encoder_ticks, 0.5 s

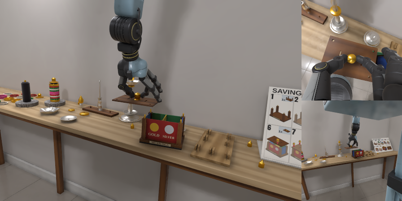R joints 32 53 10 126 -2 -27 66, 641 -210 202, 50 -9 -86, -4 -100 8, 21, tips 0 -23 175, 30 95 176, 0 21 178, -30 95 176. Torso joints 788. Base. Camera -143 -328 363, 97 7 -23, 9 -99 6
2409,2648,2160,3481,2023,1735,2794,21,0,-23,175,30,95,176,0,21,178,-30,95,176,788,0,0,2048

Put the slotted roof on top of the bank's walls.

2616,2655,2203,3455,1826,1799,2766,6,0,-2,166,30,95,176,0,-12,162,-30,95,176,788,0,0,2048
